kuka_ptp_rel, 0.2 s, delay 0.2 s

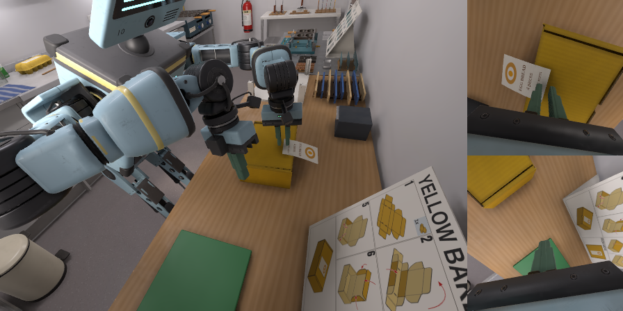R joints 141 49 -96 111 89 -92 -10, 524 -248 184, 29 -11 -95, 90 -31 31, 0. L joints 121 6 -84 71 84 -94 -18, 579 -10 102, 11 1 -99, -99 -11 -11, 14. Torso joints 381. Base. Camera 645 -554 533, -31 68 -67, 94 33 -9

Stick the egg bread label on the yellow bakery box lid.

R: PTP_REL {A1 -0.07, A2 -0.02, A3 -0.03, A4 -0.18, A5 -0.03, A6 0.06, A7 -0.15}
L: PTP_REL {A1 0.03, A2 0.09, A3 0.20, A4 0.51, A5 0.16, A6 -0.35, A7 0.42}
